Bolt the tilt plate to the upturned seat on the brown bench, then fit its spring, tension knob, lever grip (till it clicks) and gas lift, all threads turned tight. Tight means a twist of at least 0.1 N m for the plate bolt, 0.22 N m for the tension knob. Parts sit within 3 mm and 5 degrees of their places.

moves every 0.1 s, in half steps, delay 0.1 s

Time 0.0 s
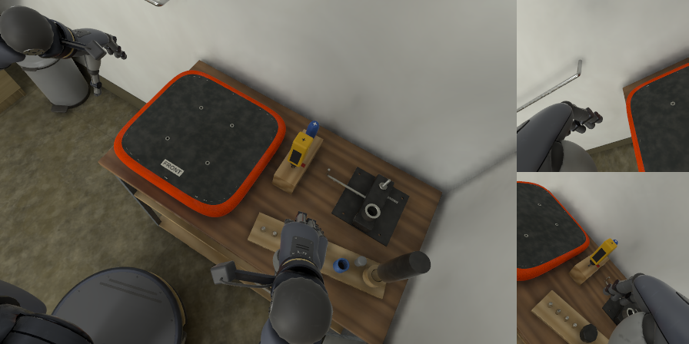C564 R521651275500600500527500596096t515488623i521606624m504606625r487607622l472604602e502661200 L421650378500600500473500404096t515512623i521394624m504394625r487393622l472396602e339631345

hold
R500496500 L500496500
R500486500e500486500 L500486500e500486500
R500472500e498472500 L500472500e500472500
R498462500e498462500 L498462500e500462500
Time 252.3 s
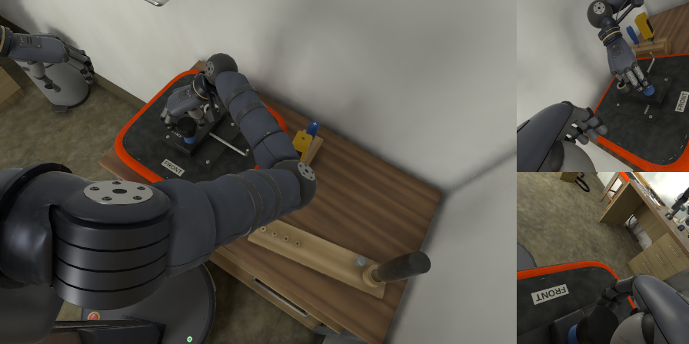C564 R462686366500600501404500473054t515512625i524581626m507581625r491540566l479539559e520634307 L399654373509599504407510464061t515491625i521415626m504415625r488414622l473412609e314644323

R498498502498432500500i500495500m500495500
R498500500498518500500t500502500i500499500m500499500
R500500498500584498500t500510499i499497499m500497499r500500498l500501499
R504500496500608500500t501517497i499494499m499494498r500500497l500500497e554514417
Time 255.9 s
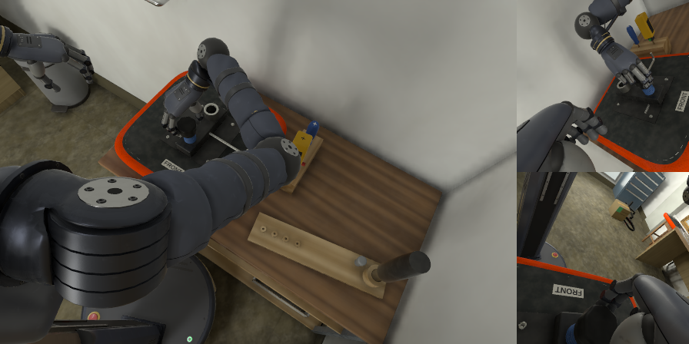C564 R461686367500600500409500458049t515513624i524578626m507578625r490540566l478539559e516633312 L399654373510599504407510464061t515491625i521415626m504415625r488414622l473412609e314644323

R502500496500610500500t503519497i499492499m499493498l501501497
R500500498500610500500t504519497i499491499m500492498r500500497
R498500498500608500500t505518497i499490499r500500497l501501498
R498500496500604500500l500500498e504530432
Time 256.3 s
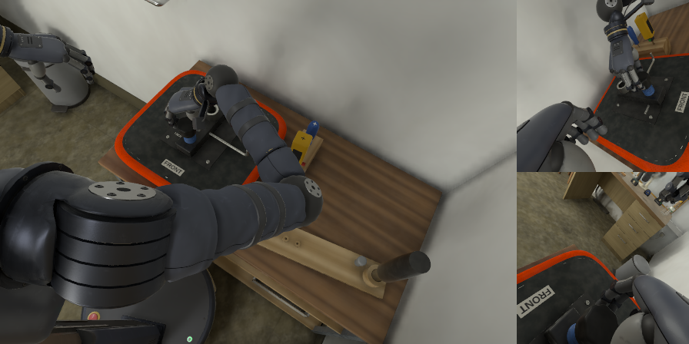C564 R462687367501600500411501546046t513516624i524578625m506577625r490540562l479540556e526637291 L399654373510599504407510464061t515491625i521415626m504415625r488414622l473412609e314644323

R496500496500602500500r500500497l500500498
R496500496500604500500
R496500498502608500500t506518498r500501497l500501498
R494500498502610500500
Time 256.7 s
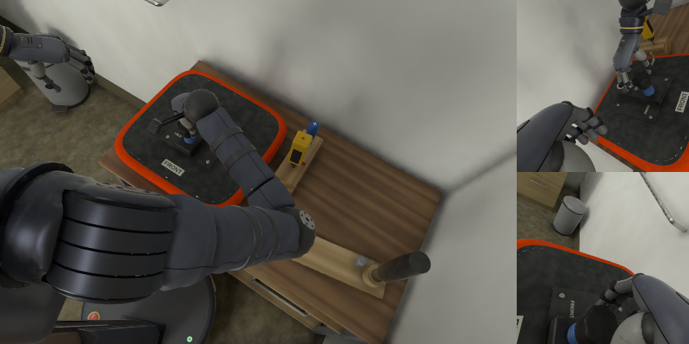C564 R462687366500600499459501591046t513516624i524578625m506577625r490540559l479540554e522645283 L399654373509599504407510464061t515491625i521415626m504415625r488414622l473412609e314644323

R494500498502612500500
R494500500500612500500t506518497r500501498l500501498
R494500500500612500500t505516498i499491499
R494500502500612498500t502507499i500496499m500497499r500501500l500500499
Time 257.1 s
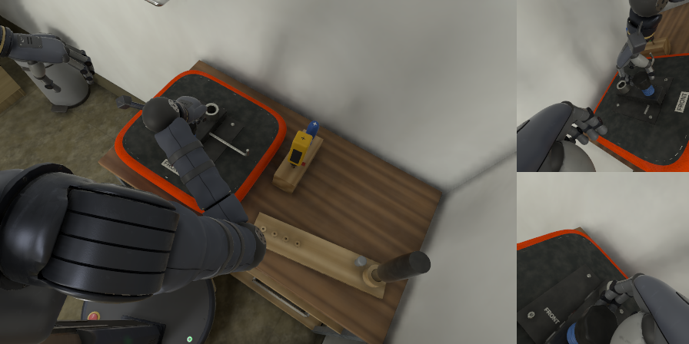C564 R462687366499600500540501592046t513516624i524578625m506577625r490541557l478541552e501659279 L399654372509599504407510464061t515491625i521415626m504415625r488414622l473412609e314644323

R494500502500612498500t500499500i500501500m500501500r500499501l500499501
R494500502500580498500t500498500i500502500m500502500
R496498502500534498500t501497500i500503500m500503500
Rt501497500i500503500m500502500
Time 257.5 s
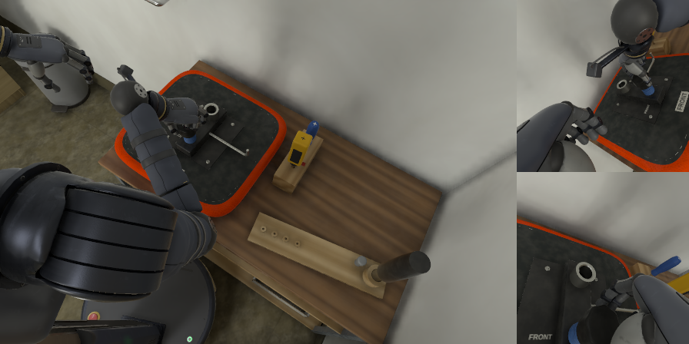C564 R462687366500600500588500547051t513514624i524580625m506580625r490541558l478540552e475664286 L399654373510599504407510464061t515491625i521415626m504415625r488414622l473412609e314644323

hold
R500500498i500501500
Rt501499500r500500503l501499503
Rr500499504
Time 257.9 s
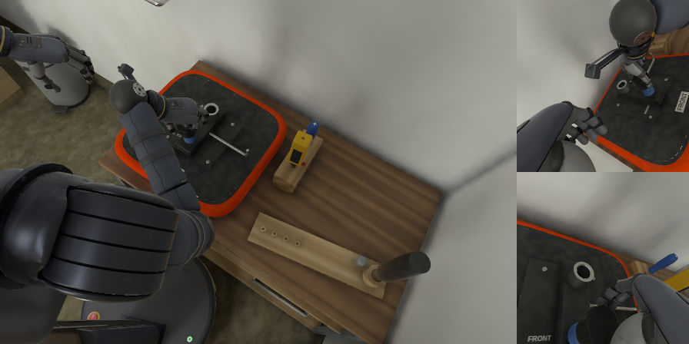C564 R462687366500600500588500547055t514512624i524582625m506581625r490540558l478540553e475664286 L399654373510599504407510464061t515491625i521415626m504415625r488414622l473412609e314644323

Rt501500500
R500500500l500500502
Rr500500502
R500500500l500500502
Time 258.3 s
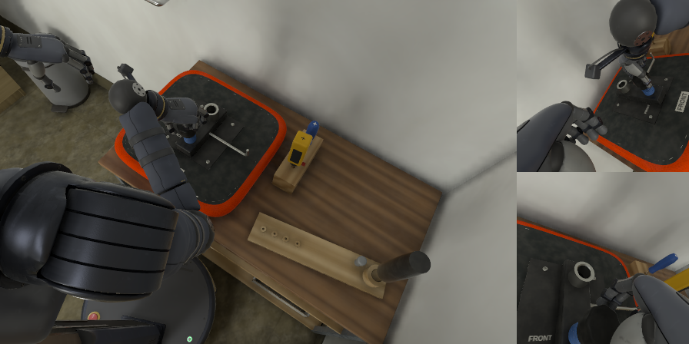C564 R462687366500600500588500547055t514511624i524582625m506581625r491540562l479539556e475664286 L399654373510599504407510464061t515491625i521415626m504415625r488414622l473412609e314644323

Rr500500502
R500500500500486500500r500500502l500500502
R500500500500446500500e563498479
R502500500500408500500r500500502l500500502
R502500498500392500500
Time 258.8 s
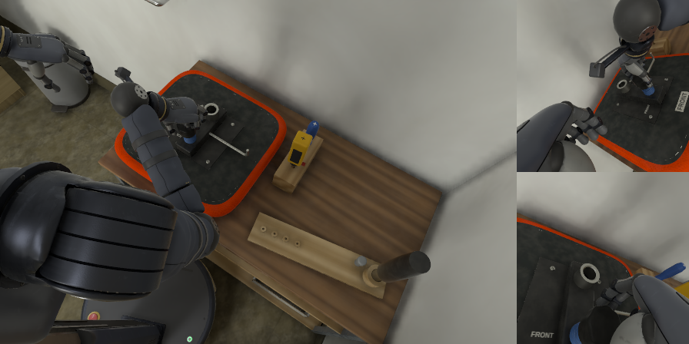C564 R461687367500600500572500569055t514511624i524582625m506582625r491540565l478539558e487663282 L399654373510599504407510464061t515491625i521415626m504415625r488414622l473412609e314644323

R502500498500390502500r499501501e627462471
R500500500500388502500
R498498500500388502500
R498498500500390502500
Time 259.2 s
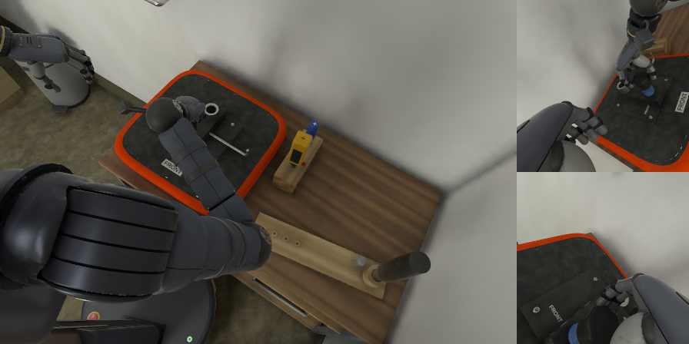C564 R461687366501600499497501600055t514511624i524582625m506582625r490540566l478539559e513653279 L399654373510599504407510464061t515491625i521415626m504415625r488414622l473412609e314644323

R502498500500392502500
R502498500500396502500
R502498502500398504500
R502498502500400504500
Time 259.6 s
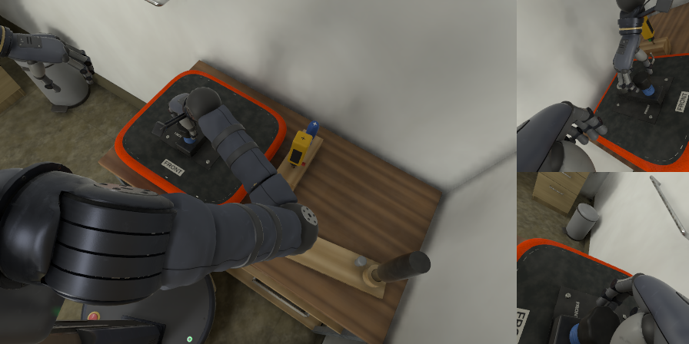C564 R461687366501600499433501574055t514511624i524582625m506582625r490540566l478539559e525641285 L399654373510599504407510464061t515491625i521415626m504415625r488414622l473412609e314644323

R500498502500400502500
R498498502500396502500
R500498502500392500500t501503500i500497500m500498500
R500498502500390500500t501505500i500495500m500496500
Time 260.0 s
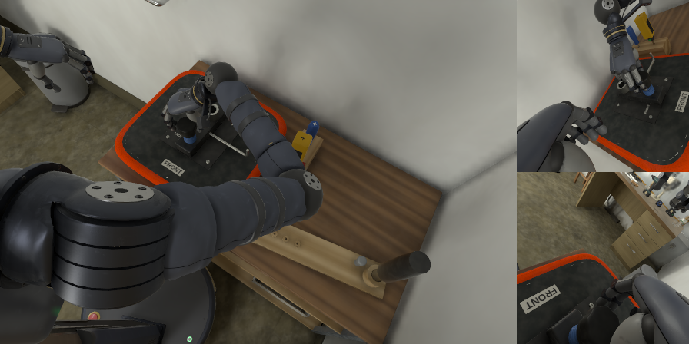C564 R462687366500600500400500496055t514511624i524582625m506582625r490540566l478539559e522634304 L399654373509599504407510464061t515491625i521415626m504415625r488414622l473412609e314644323

R498498500498396500500i500495500m500496500
R498498500498464500500t500499500i500496500m500495500
R500500500500552500500t499506500i500498500m500499500
R502500498500598500500t500513498i499496499m500497499r500500497l501500498e552514425
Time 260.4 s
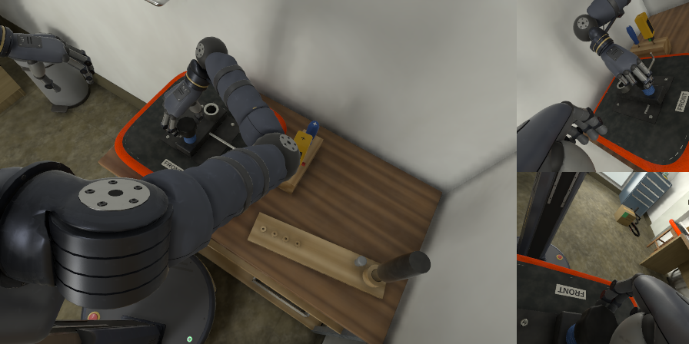C564 R461687367500600500411500454050t515512624i524577625m506577625r490540566l478539559e518633310 L399654373510599504407510464061t515491625i521415626m504415625r488414622l473412609e314644323

R504500496500610500500t502520497i499493499m500495499
R500500498500610500500t504518497l501501497
R496500496500606500500t505518497i499490498m500491498r500500497e522526421
R494500496500606500500t506517498i499489499l501500498e487556417
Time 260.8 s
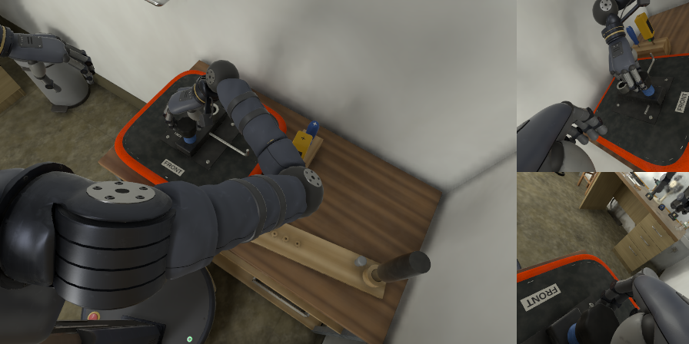C564 R462687367500600500403500523047t513516624i524578625m506577625r490540563l479540557e526635297 L399654373509599504407510464061t515491625i521415626m504415625r488414622l473412609e314644323

R496500496500606500500i499490499r500500497l500500498e466566424
R496500496500608500500t506519497r500500497l500500498
R496500496502610500500
R494500498502612500500t507519497r500501497l500501498
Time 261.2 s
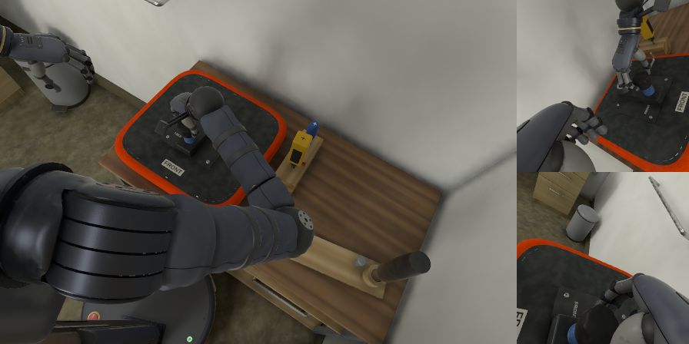C564 R462687367500600499448501586046t513515624i524577625m506576625r490540560l479540555e520647282 L399654373509599504407510464061t515491625i521415626m504415625r488414622l473412609e314644323

R494500498500612500500
R494500498500612500500
R492500500500612498500t506518497m500493498r500501499l500500499
R492500500500612498500t503509499i499496499m500497499e380528537
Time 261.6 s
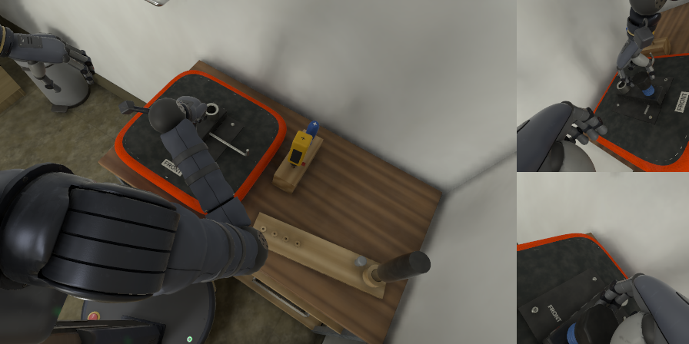C564 R463687366499600500538500592046t515515624i524577625m506576625r490541557l478541553e491663279 L399654373509599504407510464061t515491625i521415626m504415625r488414622l473412609e314644323

R494500502500610500500t499500500i500501500m500501500r500500501l500500501e388512548
R494498502500558500500t500498500i500501500m500501500r500499501l500500501
R494498502500476498500t501497500i500503500m500502500
R498500500500422498500t501496500i500503500m500502500
